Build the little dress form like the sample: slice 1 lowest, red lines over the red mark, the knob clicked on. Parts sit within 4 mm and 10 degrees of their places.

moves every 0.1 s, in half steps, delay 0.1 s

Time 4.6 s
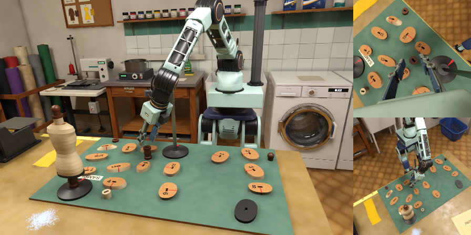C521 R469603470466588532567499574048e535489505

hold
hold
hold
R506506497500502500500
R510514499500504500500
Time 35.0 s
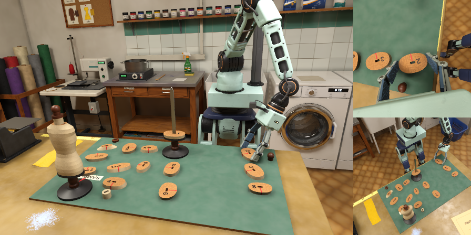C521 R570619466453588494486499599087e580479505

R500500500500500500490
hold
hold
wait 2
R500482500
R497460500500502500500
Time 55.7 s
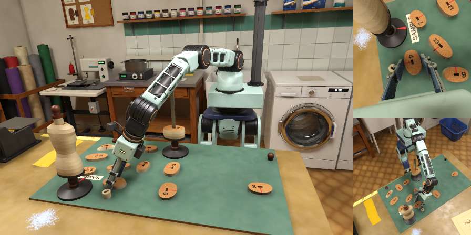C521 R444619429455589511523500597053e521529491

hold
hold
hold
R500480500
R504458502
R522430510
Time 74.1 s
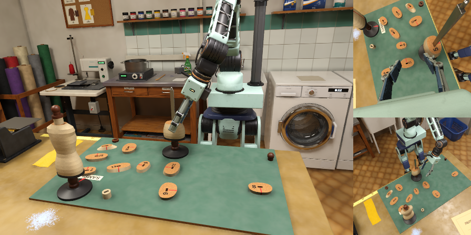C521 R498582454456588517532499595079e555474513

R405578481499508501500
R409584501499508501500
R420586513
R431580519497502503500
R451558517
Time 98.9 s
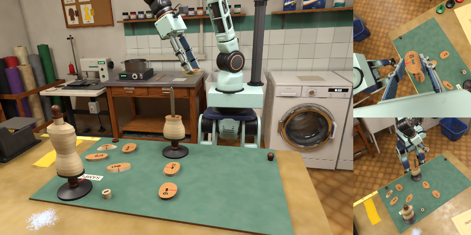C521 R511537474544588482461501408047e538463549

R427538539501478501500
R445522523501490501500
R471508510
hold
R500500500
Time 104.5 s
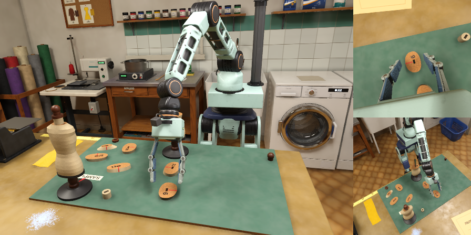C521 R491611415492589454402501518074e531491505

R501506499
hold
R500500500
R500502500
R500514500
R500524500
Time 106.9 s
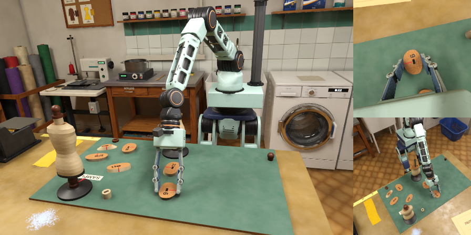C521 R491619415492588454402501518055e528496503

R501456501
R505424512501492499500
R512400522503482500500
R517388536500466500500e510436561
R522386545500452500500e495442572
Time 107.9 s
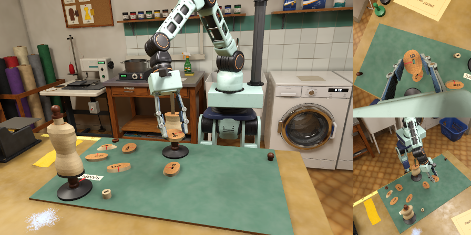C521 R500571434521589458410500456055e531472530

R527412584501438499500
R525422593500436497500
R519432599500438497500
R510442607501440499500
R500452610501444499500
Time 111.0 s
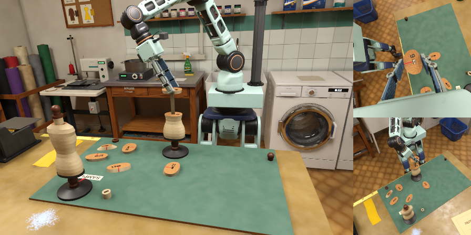C521 R496554481546588489475502403055e527468545

R500580500
R500572500
R500550500
R500532500
R500516500
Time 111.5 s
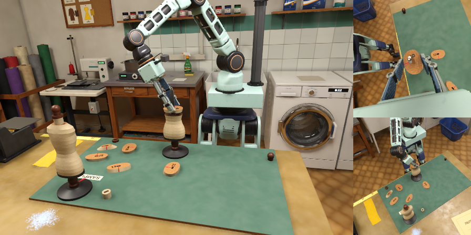C521 R496573482547588489475502403055e522472542

R500508500499500501518
hold
hold
hold
hold
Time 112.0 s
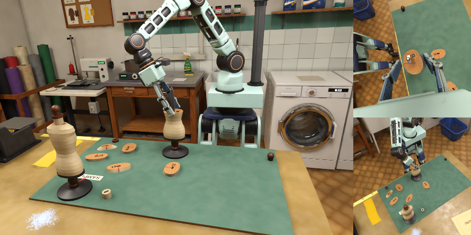C521 R496576482546588489475501403073e521473542

hold
R487488504
R468476510500502500500
R441468515500514500500
R423468519500530500500
R417488521500544500500
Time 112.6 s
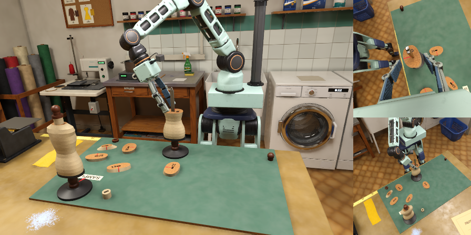C521 R489571483545588487470501405073e520473543

R423514519500554500500
R430536515500558500500
R436552512500558500500
R443562508500560500500
R446564506500560503500
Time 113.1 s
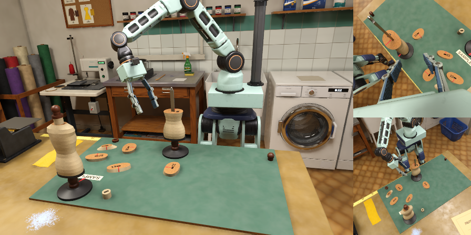C521 R467578488532588465424502435073e514476548

R445564504500560503500
R446564503501558501503
R446568503501560501500
R449566503500558503500
R460574506500550503500
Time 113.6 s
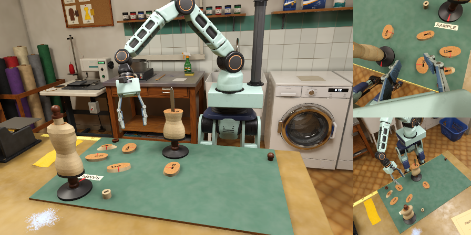C521 R452596489508588454401502486076e510480548

R470578511501540501500
R485562511500524500500
R495540507500510500500
R501520504
hold
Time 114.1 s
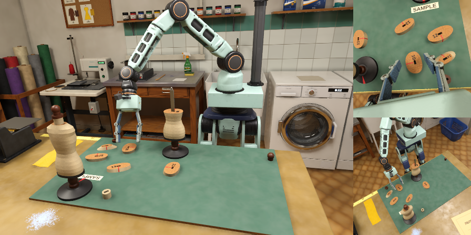C521 R447612491496588454401502512076e504485548

hold
hold
R499512499
R499524499
R500528500
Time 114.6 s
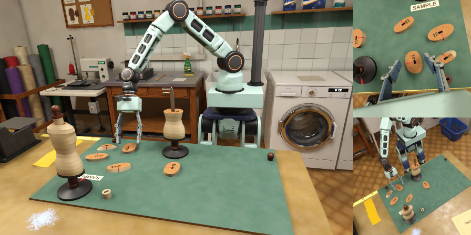C521 R447613491496589454401501512076e504486548

R500524503
R501514501
hold
hold
R500500500500500500474
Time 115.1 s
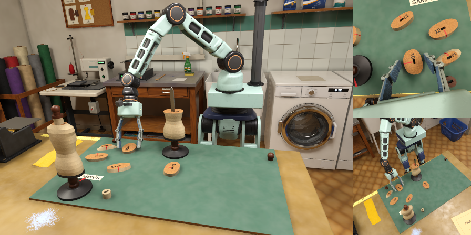C521 R447618491496589454401501512076e501489548

hold
hold
hold
hold
hold
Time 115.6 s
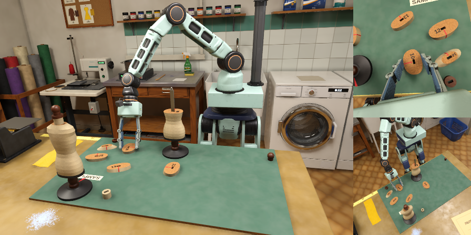C521 R447618491496589454401501512057e501489548

hold
R500500500500500500490
hold
hold
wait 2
R500480500
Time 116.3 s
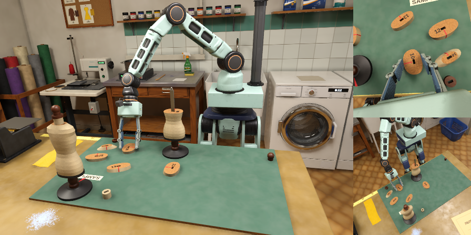C521 R447618491496589454401501512057e501489548

R500454500500498500500
R508418500500488500500
R518392500500474500500
R530382497500458500500e547456501
R537386496500444500500
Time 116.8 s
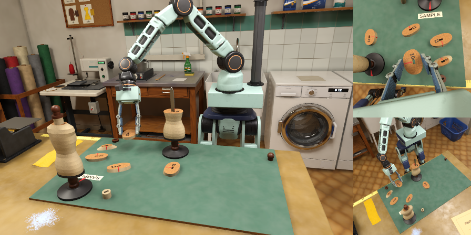C521 R450598491502588453400501498057e509480549

R543388497501438499500
R548390497500436497500
R551392494500436497500
R556394493499436499500
R561396490500436500500
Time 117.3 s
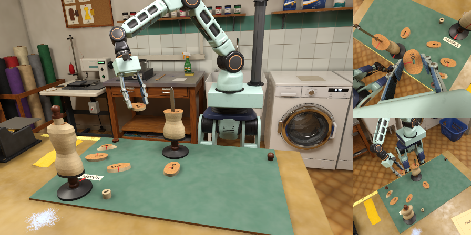C521 R462568490527589462418501443057e517473550

R566400486501436499500
R576408480500436497500
R586422473500438497500
R596452470500448497500
R596486470500462497500
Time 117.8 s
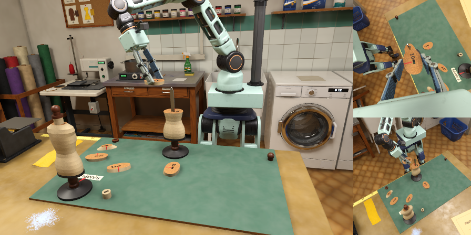C521 R482543485543589483462501408057e523470547

R575506478500478497500
R546512488
R519508494
R504502499500500500500
hold
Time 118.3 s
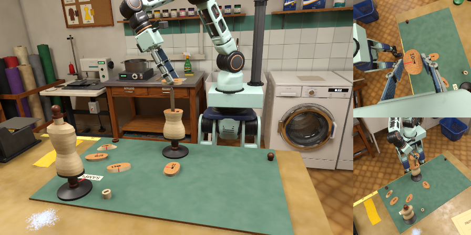C521 R496544481546588490475502403057e530467545

hold
R497512500
R497522500
R497526500
R500524500
R501518501
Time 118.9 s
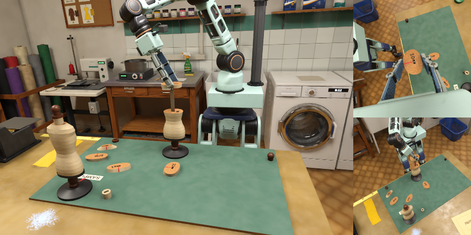C521 R496548481546588490475502403057e529468545

R500508500
R501504499
hold
R501502499
R500502500
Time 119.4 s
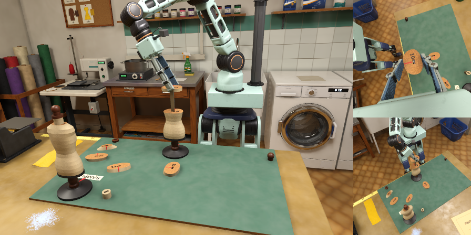C521 R496551481546588490475502403057e528468545

hold
hold
hold
R500520500
R500544500
R500572500
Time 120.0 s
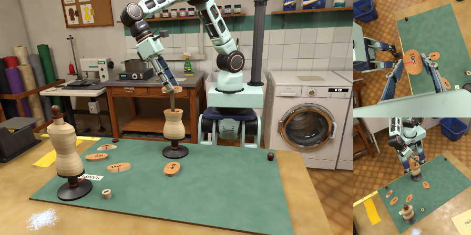C521 R496553481546588490475502403057e528468545

R500588500
R500572500
R500546500
R501524501
R500510500499500501518
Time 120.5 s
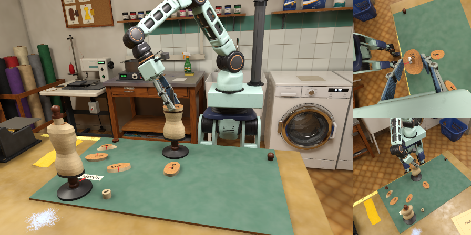C521 R496572481546588490475502403057e523472542

R500502500
hold
hold
hold
hold
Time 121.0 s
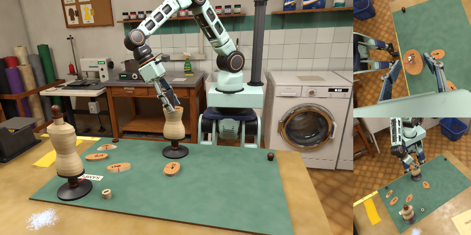C521 R496572482546588489475501403075e523472542

R487490504
R470478506
R445466501
R423462489
R416480463
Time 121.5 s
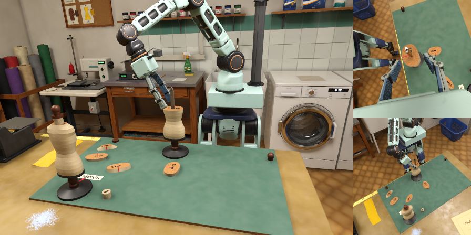C521 R487567482546588489475501403075e520473542

R421504434500502500505
R444532414
R465552408500502500513
R493568412
R515578419499502501510
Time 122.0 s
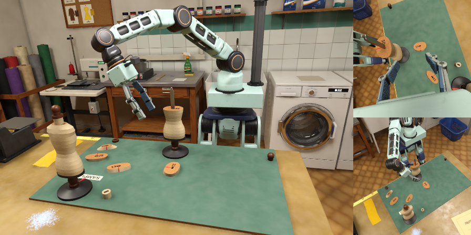C521 R472575460546588489474502404088e504498525

R537584434499504501500
R555590450499504501504
R563590468
R565590479499502501500
R559588487
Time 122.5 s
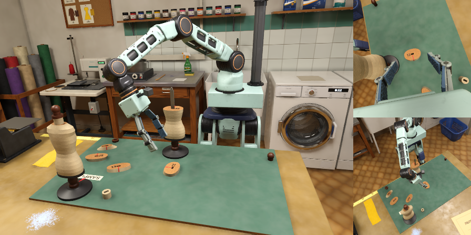C521 R484596448546588488472502404098e505502519

R547578492
R530558494
R516536497
R507516499500502500500
hold
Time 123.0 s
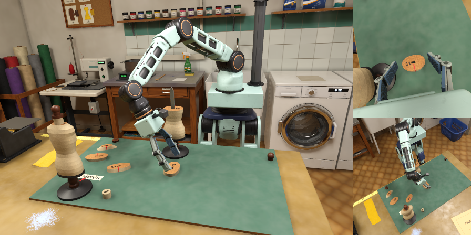C521 R494613446545588487471501404098e506505516

hold
R497500500
R497502500
R500512500
R500524500
R500528500
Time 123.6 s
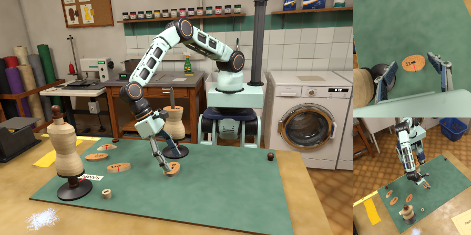C521 R494614446545588487471501404098e506505516

R500524500
R500514500
hold
hold
R500500500500500500474
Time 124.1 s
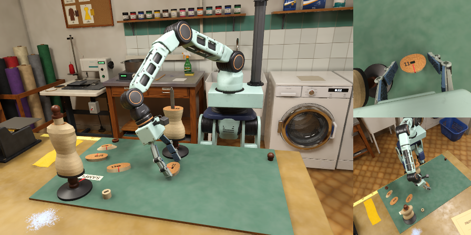C521 R494619446545588487471501404098e505508515

hold
hold
hold
hold
hold
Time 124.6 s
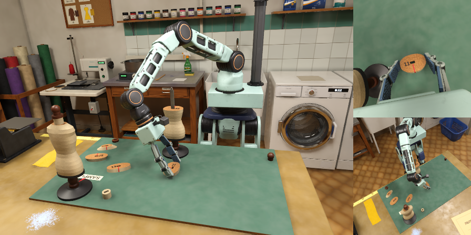C521 R494619446545588487471501404079e505508515

hold
R500500500500500500490
hold
hold
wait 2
R500482500
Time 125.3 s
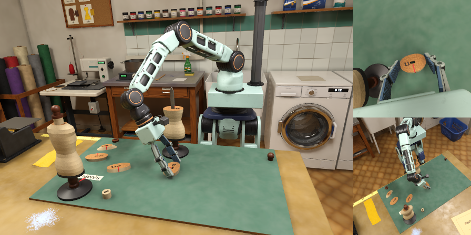C521 R494619446545588487471501404079e505508515

R500460500500502500500
R499428501500510500500e520450517
R499404501500522500500e530430527
R496392501500538500500e536416540
R494394503500550500500e543412548
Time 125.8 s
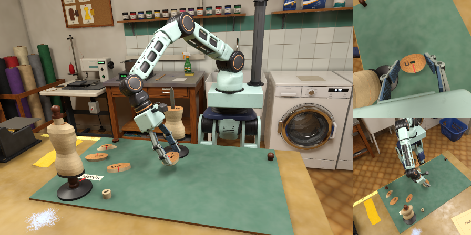C521 R493604446544588483463501407079e509498519

R491400505499556499500e550418549
R490400509499558499500
R488402514501556499500
R488404514501556499500
R489406518500556500500
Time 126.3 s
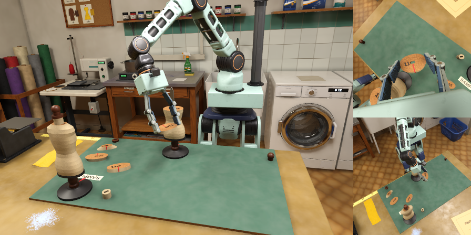C521 R491576449529588463421501439079e524475532

R490406528500556500500
R495410539501556499500
R503416548501558499500
R515432562501556499500
R526448576501554499500
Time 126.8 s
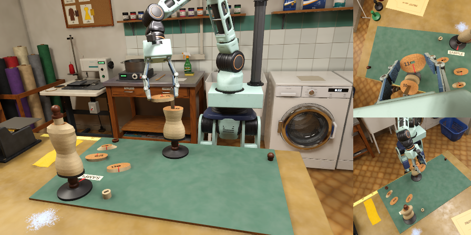C521 R490550459503589454400501495079e551458551

R530474584501544499500
R527494584501532499500
R519506563501516499500
R511510539
R503508516
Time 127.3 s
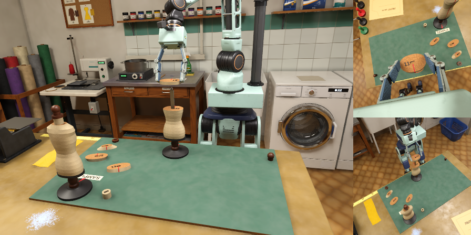C521 R496545479489589455403501526079e568455565

R501502504501500499500
hold
hold
R499512499
R497522500
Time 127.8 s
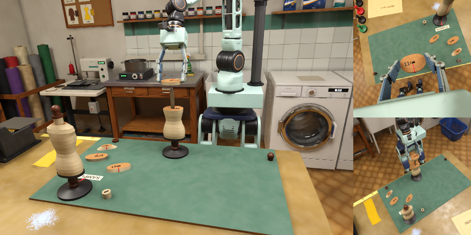C521 R497546480489589456403501526079e568455565

R499526501
R501524501
R501516499
R501508499
R501504499
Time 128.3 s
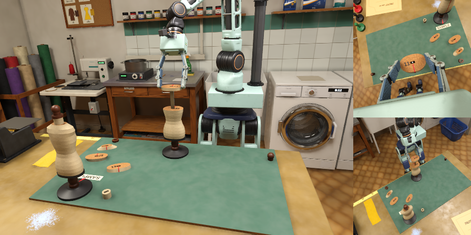C521 R496551480489589456403501526079e566455564

hold
R500504500
hold
hold
hold
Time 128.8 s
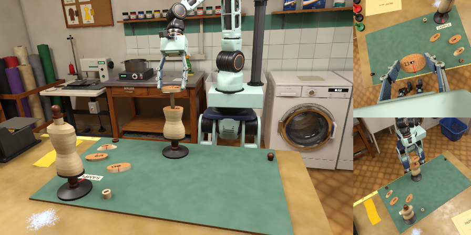C521 R497552480489589456403501526079e566455563

R500518500
R500538500
R500562500
R501574501
R500564500
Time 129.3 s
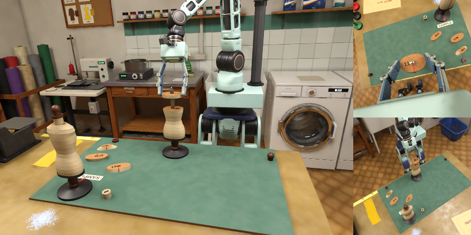C521 R497560480489589456403501526079e563456561

R500540500
R501520501
R501508501500500500518
R500502500
hold
